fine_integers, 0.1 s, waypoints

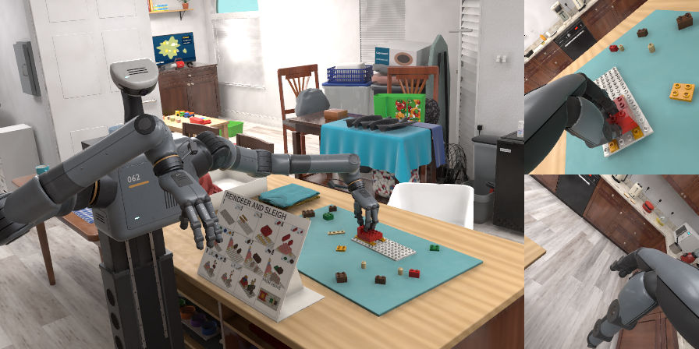R 492 -108 409, 0 0 -100, 100 0 0, 96, tips 17 -13 122, 29 106 123, 6 107 125, -18 107 121. L 209 745 61, 6 -8 -99, -99 10 -7, 10, tips 16 -32 123, 24 -58 125, 6 -59 123, -14 -43 56. Base. Camera 1434 -652 862, -76 58 -30, 63 77 -8
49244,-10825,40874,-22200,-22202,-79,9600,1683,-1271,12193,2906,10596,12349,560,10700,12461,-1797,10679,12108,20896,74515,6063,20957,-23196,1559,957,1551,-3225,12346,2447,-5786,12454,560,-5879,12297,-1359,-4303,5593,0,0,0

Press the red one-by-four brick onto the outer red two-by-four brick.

49493,-10256,40856,-22214,-22216,2,9600,1682,-1266,12195,2905,10594,12350,560,10697,12462,-1797,10676,12109,20793,74550,4561,20942,-22984,1475,0,2073,-6091,11172,2354,-4253,11853,560,-4870,11799,-1343,-4259,5631,97,0,-8
